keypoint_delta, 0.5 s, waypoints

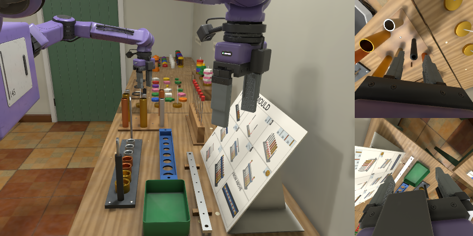R 109 169 486, 0 100 0, -64 0 -77, 94. L -147 333 1311, -1 100 0, 67 0 74, 42. Base. Camera 498, 1 35 94, 100 -2 0

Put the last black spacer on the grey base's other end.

R500500500 L499538500491501490510501511 B500500500
